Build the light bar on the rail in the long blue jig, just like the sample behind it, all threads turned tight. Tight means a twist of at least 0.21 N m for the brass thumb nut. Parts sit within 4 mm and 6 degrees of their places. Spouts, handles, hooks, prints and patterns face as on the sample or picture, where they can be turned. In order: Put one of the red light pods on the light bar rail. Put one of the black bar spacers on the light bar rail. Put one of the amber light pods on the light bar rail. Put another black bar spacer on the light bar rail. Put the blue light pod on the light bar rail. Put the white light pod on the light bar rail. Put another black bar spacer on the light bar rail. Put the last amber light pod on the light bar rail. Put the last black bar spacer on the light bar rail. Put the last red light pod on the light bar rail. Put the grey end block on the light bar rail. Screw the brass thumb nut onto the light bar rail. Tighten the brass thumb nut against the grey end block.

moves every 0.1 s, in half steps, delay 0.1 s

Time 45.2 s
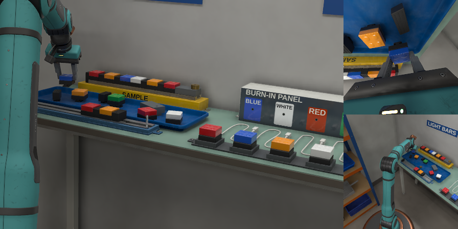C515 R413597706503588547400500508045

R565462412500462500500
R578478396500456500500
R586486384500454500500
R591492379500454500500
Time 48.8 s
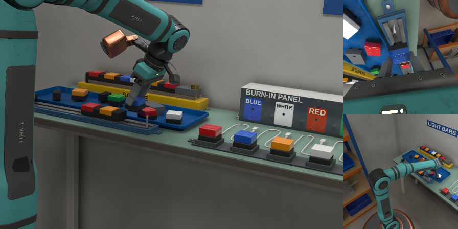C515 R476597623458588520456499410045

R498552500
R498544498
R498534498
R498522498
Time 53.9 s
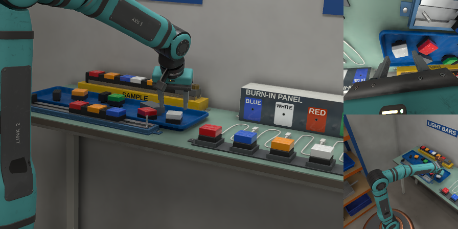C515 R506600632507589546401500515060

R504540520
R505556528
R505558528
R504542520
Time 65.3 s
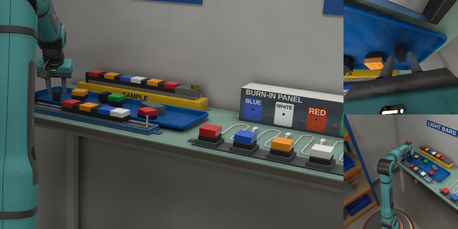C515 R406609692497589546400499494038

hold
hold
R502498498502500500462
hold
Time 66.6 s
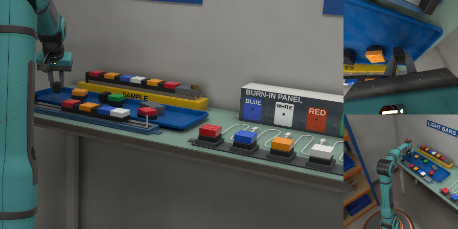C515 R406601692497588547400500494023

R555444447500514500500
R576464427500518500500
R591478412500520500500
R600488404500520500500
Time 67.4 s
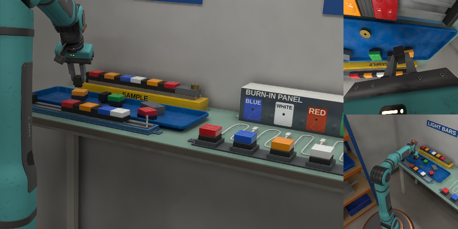C515 R430592669505588547401500512023

R604496395498520500500
R606496394498522500500
R605496397500522498500
R607496396500522498500
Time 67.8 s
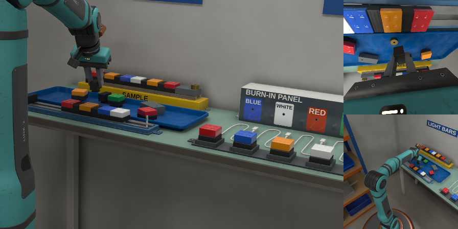C515 R447592653510588546403499523023

R605496397500520498500
R604496395500520498500
R604504395500520498500
R603512397500520498500
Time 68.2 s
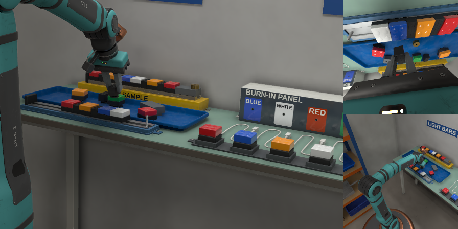C515 R463592638515588545406499533023

R591524410498520500500
R574530427498518500500
R548524452
hold
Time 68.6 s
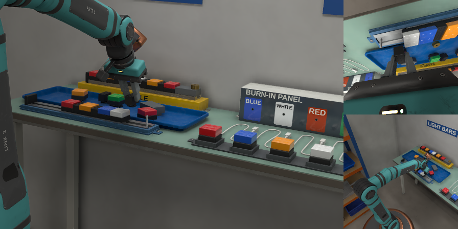C515 R477595625519588543409499542023

R512504488500504498500
hold
hold
hold
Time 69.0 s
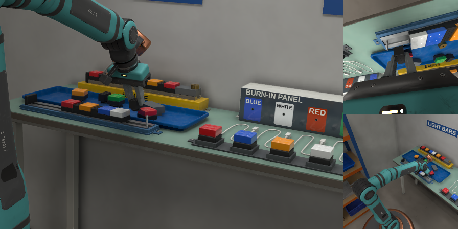C515 R479597623520588542410500544023

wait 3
R498498498
hold
hold
R498518500
R498538500
R498552500
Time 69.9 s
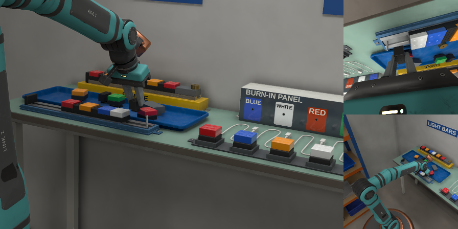C515 R479598623521588542411500545023

R498554498
R498544498
R497536496
R498522498
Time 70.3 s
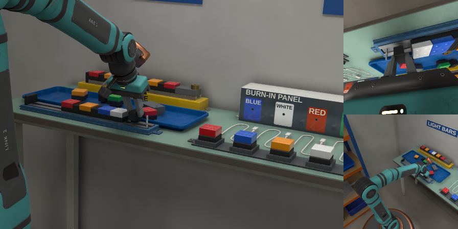C515 R479606623521588542411500545023

R496512499
R492504501
R485500507
R470498514
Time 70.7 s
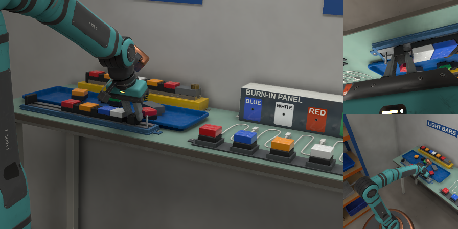C515 R478608623521588542411500545023

R457498520
R448498524
R446498526
R451498523
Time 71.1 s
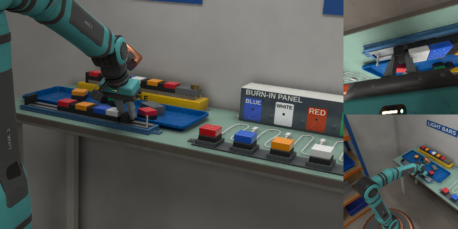C515 R473608625521588542411500545023

R461498518
R474498511
hold
hold
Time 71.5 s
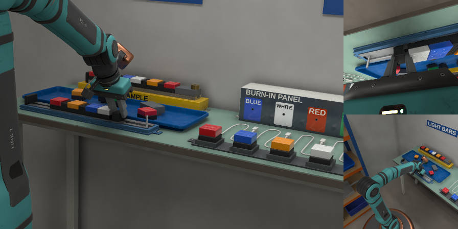C515 R466608629521588542411500545023

hold
hold
R500498498500500500510
R500498498500500500509
hold
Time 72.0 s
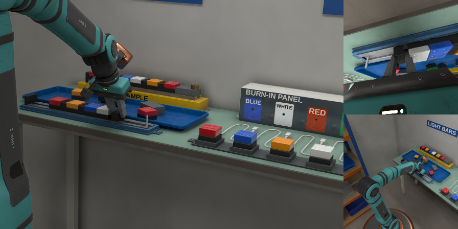C515 R466608629521588542411500545032

hold
R497494496
R493470485
R485444476
R478434492502496500500
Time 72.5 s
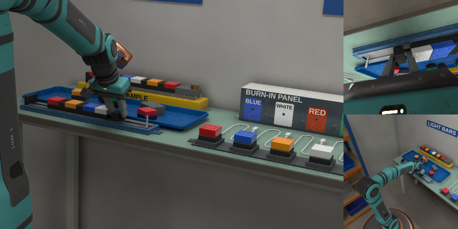C515 R466608629521588542411500545032

R469442518500492500528
R457462555500490500500
R447476583500488500500
R436488602500486500500
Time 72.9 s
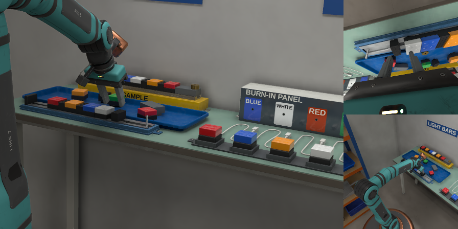C515 R462599630520588543409500542055

R430492613500484502500
R427496618500484502500
R425496620500484502500
R425496622502484500500
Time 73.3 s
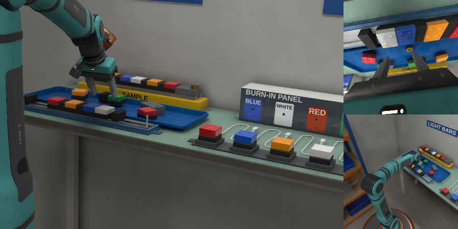C515 R452597647516589544406500535060

R423496622502484500500
R425496620502486500500
R425498620502486502500
R425502620500486502500
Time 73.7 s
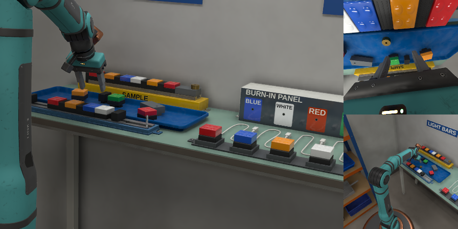C515 R440597666513588545404500527060

R428508617500484502500
R436514604500486502500
R448518583502486500500
R465512553
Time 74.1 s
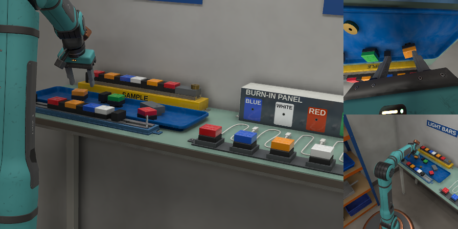C515 R428598684509589545402500520060

hold
R494500509
hold
hold
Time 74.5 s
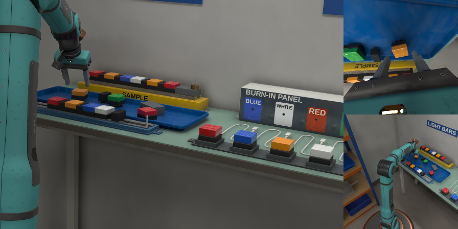C515 R424600691508588546401500516060

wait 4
R502496498
R504496497
hold
hold
hold
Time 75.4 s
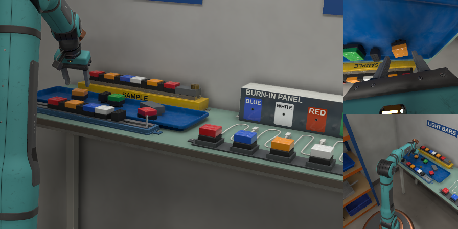C515 R424600691507588546401500516060

hold
R503518506
R505540515
R507556525
R507558527
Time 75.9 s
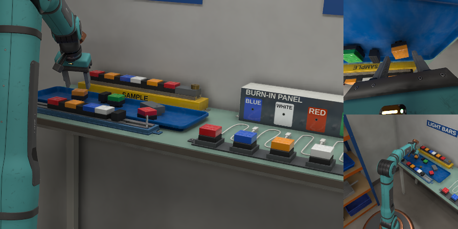C515 R424604693507588546401500516060

R506542519
R504524511
R503510504
hold
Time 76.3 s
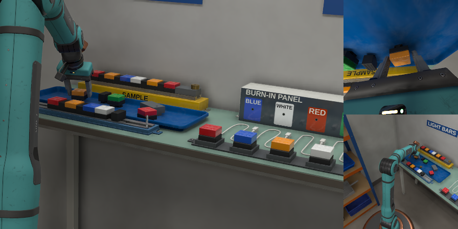C515 R425611696507588546401500516060

hold
R502498498500500500460
R502498498500500500460
R502498498500500500460
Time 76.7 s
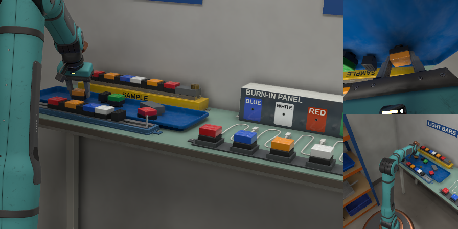C515 R425611696507588546401500516045

R500498498500500502490
R500488498500500502490
R500474498500500500490
R502450498
R502426498
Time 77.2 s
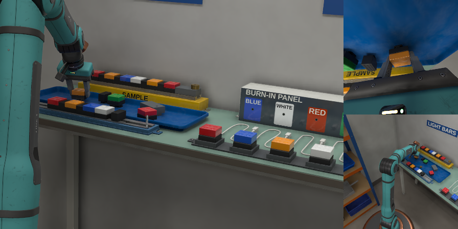C515 R425610696507588546401500516045

R506414491500496500500
R514416477500486500500
R528434456500474500500
R545452435500462500500
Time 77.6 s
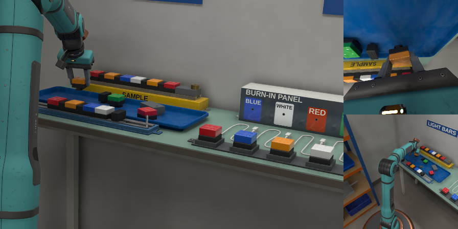C515 R426599695506588546401500513045

R557472416500456502500
R567484404500452502500
R572492397500452502500
R574494395500450500500
